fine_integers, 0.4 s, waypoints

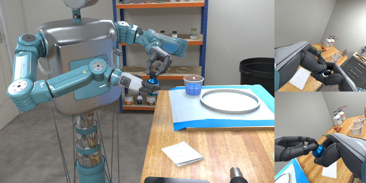R 543 53 278, 20 91 -37, 97 -24 -8, 17, tips 10 21 124, 17 60 125, 6 46 61. L 536 49 333, 35 -81 -48, -91 -40 1, 10, tips 15 -29 124, 16 -64 125, 7 -44 65. Camera 1312 -589 660, -75 54 -37, 60 80 -4
54293,5276,27802,-17108,-12625,-10813,1670,1020,2130,12353,1750,5979,12521,633,4622,6065,53582,4863,33265,19309,-12477,11408,1036,1510,-2866,12391,1621,-6411,12539,656,-4392,6542

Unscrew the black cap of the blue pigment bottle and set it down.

54596,5155,27864,-17902,-11784,-11518,156,1836,7261,9849,2656,925,8644,642,4481,6267,53536,4932,33388,20152,-11570,11928,0,1672,-4391,11965,1843,-4644,11950,656,-4441,6296
